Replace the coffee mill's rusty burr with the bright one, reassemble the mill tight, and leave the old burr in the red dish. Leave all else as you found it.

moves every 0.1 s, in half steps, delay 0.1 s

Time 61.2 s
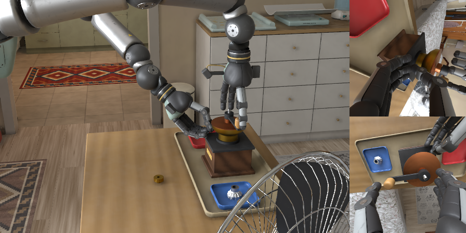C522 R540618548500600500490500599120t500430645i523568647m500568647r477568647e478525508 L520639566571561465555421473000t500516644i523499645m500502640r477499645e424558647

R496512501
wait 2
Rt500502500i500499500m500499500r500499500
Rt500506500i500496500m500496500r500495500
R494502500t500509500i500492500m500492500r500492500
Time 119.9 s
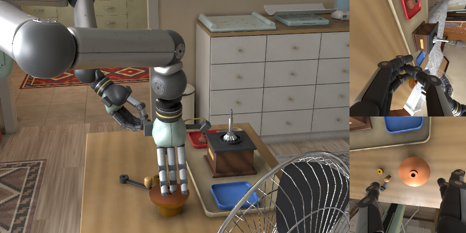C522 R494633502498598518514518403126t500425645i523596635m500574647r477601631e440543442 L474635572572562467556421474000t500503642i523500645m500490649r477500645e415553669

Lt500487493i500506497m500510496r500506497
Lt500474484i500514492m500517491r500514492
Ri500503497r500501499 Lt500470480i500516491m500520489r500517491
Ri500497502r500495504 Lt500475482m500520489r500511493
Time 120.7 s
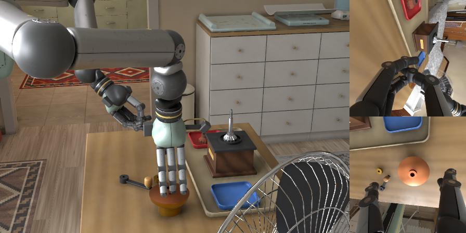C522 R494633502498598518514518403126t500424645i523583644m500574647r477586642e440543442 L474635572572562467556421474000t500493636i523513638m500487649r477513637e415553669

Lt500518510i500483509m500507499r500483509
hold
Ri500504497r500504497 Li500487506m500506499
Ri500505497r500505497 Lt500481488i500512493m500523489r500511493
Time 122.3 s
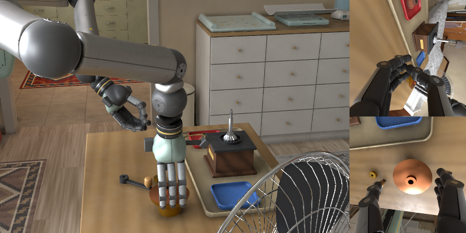C522 R493644502497598518514518403120t500431647i523570648m500569648r477570648e443543444 L474635572572562467556421474000t500506641i523499646m500492648r477498646e415553669

R496540501t500497498i500501499r500501499e523512518 Lt500476483i500514492m500517491r500514492
R493532502t500497498i500500499 Lt500478485i500512494r500512493
R497518503 Lt500488492i500504498m500513494r500504498
R496508501 Lt500497498i500496503m500511496r500496503
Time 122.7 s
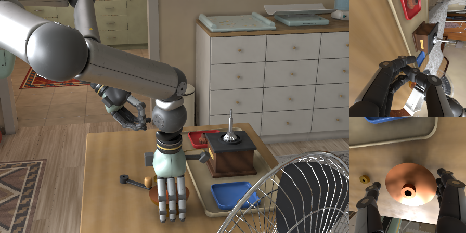C522 R493653502497598518514518403125t500428645i523571647m500570647r477571647e445545445 L474635572572562467556421474000t500497636i523509640m500490648r477509640e415553669

Lt500503501i500492505m500508498r500492505
Lt500508503i500490505m500505499r500490505
Rt500503500i500498500m500498500r500497500 Lt500510504i500491504m500503500r500491504
R497500501t500507500i500494500m500494500r500493500 Lt500507503
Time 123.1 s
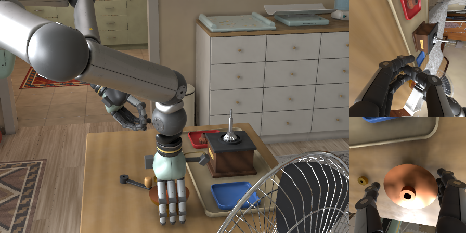C522 R493654502498598518514518403126t500427645i523571647m500571647r477571646e445545445 L474635572572562467556421474000t500501638i523503644m500490649r477503643e415552669

Rt500510500i500491500m500491500r500490500 Li500497501r500497501
Rt500511500i500490500m500490500r500490500 Lt500493496i500504498m500506497r500504498
Rt500509500i500490500m500490500r500490500 Lt500479488i500511494m500514493r500511494
Rt500507500i500489500m500490500r500489500 Lt500472480i500516491m500519489r500516491
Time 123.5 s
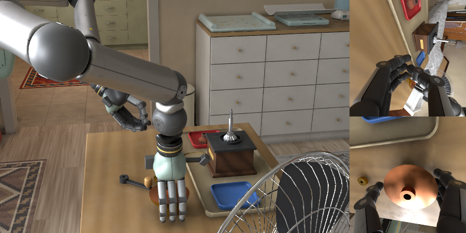C522 R494654502498598518514518403107t500437645i523562647m500562647r477561647e446545446 L474635572572562467556421474000t500506641i523499645m500493648r477498645e415552669

Rt500505500i500489500m500490500r500489500 Lt500479486i500510495m500516492r500510495
Rt500506500i500489500m500490500r500488500 Lt500489493i500501500m500514494r500502500
Rt500507500i500489500m500489500r500488500 Lt500497498i500494504m500513496r500494504
Rt500508499i500489499m500502499r500488500 Lt500503501i500491505m500510497r500491505
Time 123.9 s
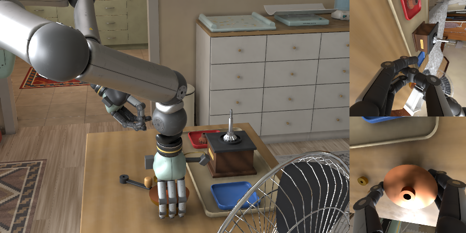C522 R494654502498598518514518403089t500444646i523549647m500550647r477548647e446545446 L474635572572562467556421474000t500496636i523511639m500489648r477511639e415552669

Rt500496500i500489500m500504500r500495500 Lt500508503i500490505m500506499r500490505
Ri500495500r500495500 Lt500512505i500490505m500503500r500490505
Rt500510500m500493500
Rt500528498i500493499m500485500r500490499 Lt500505501i500497501m500502499r500497501
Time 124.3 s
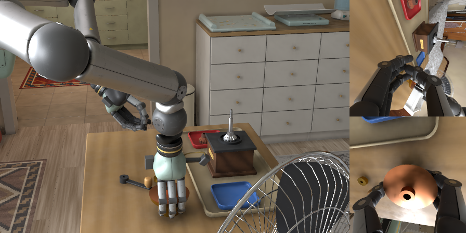C522 R494654502498598518514518403092t500443645i523539647m500552647r477539647e445545446 L474635572572562467556421474000t500503640i523501645m500491649r477501645e415552669

Rt500540495i500487498m500479499r500486498 Lt500490495i500505497m500508496r500504497
Ri500484498m500483499r500484497 Lt500476486i500512493m500515492r500512493
Rt500537494i500481497m500480499r500481497 Lt500469479i500516491m500519489r500516491
Lt500477485i500510495m500517491r500510495
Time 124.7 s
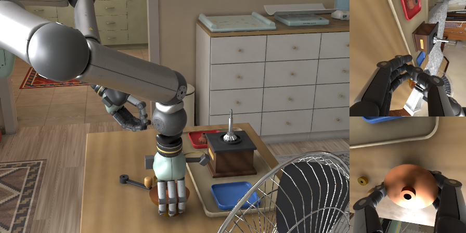C522 R494654502497598518514518403080t500449645i523539646m500546646r477537646e445545445 L474635572572562467556421474000t500503640i523502644m500493648r477502644e415552669

Rr500484498 Lt500488492i500501500m500516493r500501500
Lt500496497i500494504m500514495r500494504
Lt500502501i500491505m500511497r500491505
Lt500507503i500490505m500508498r500490505
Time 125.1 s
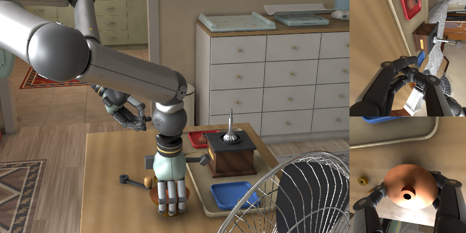C522 R494654502497598518514518403079t500448645i523537645m500545646r477535645e445545446 L474635572572562467556421474000t500496637i523509640m500488649r477509640e415552669

Lt500511505i500490505m500504500r500490505
R495498503
Lt500507502
Lt500492495i500504498m500508496r500504498
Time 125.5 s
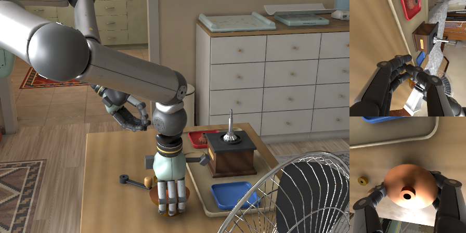C522 R493654502497598518514518403079t500448645i523537645m500545646r477535645e445545446 L474635572572562467556421474000t500506643i523498646m500491649r477498646e415552669

Ri500484499m500483500 Lt500476485i500512493m500516491r500512493
Lt500469478i500517490m500520488r500517490
Lt500477484i500511494m500517491r500511494
Lt500488492i500501500m500516493r500502500
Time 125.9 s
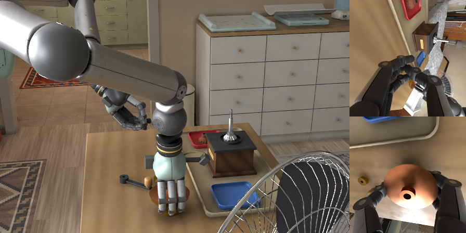C522 R493654502497598518514518403079t500448645i523538645m500545646r477535645e445545446 L474635572572562467556421474000t500498638i523507641m500491648r477507641e415552669

Lt500496497i500494504m500514495r500494504
R497490503 Lt500502500i500491505m500511496r500491505
R497478503 Lt500507503i500490505m500507498r500490505
R500462506 Lt500511505i500489505m500504500r500489505
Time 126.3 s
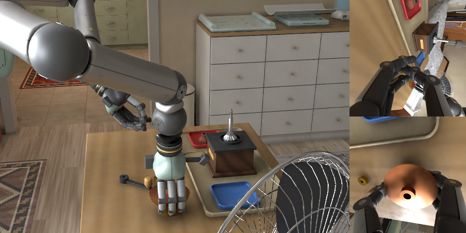C522 R493654502497598518514518403079t500448645i523538645m500545646r477535645e445545445 L474635572572562467556421474000t500498638i523507642m500488649r477507642e415552669

R503448511 Lt500506503i500494503m500505499r500494503
R513438523 Lt500507502i500495502m500502500r500495502
R523434537 Lt500494495i500503498m500506497r500503498
R534428549 Lt500478486i500512494m500515493r500512494
